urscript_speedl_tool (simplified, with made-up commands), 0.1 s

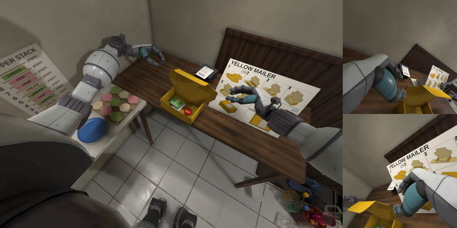R 306 526 459, -77 41 48, 56 8 83, 39, tips 21 26 153, 29 85 155, 6 87 154. L -75 518 711, 75 40 -53, -55 -7 -83, 33, tips 21 -31 153, 30 -84 155, 6 -85 154. Base. Camera 1521, 0 84 54, 100 0 0

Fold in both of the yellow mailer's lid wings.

right: speedl(in_tool([0.000, 0.000, 0.000, 0.00, 0.00, 0.00]), a=5)
right: rq_move(197)
right: set_thumb([0.000, 0.015, 0.000])
right: set_index([0.000, -0.034, 0.001])
right: set_middle([0.000, -0.035, 0.000])
left: speedl(in_tool([0.000, 0.000, 0.000, 0.00, 0.00, 0.00]), a=5)
left: rq_move(197)
left: set_thumb([0.000, 0.000, 0.000])
left: set_index([0.000, 0.000, 0.000])
left: set_middle([0.000, 0.010, -0.004])
set_base([0.000, 0.000, 0.00])
